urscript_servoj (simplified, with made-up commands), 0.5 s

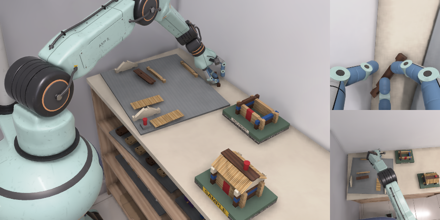R joints -20 66 61 -54 35 -89, 721 156 31, 51 -28 -81, -71 41 -58, 22, tips 0 -20 147, 16 10 146, -17 9 147. Torso joints 306. Base. Camera -150 -731 828, 44 65 -63, 83 -56 0
servoj([-0.3521, 1.1521, 1.0601, -0.9413, 0.6163, -1.5473])
rq_move(215)
set_thumb([0.000, -0.020, 0.147])
set_index([0.016, 0.010, 0.146])
set_middle([-0.017, 0.009, 0.147])
set_torso([0.306])
set_base([0.000, 0.000, 0.0000])

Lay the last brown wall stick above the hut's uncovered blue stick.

servoj([-0.3156, 1.1434, 1.0176, -0.6668, 0.6411, -1.8089])
rq_move(203)
set_index([0.020, 0.014, 0.148])
set_middle([-0.018, 0.014, 0.148])
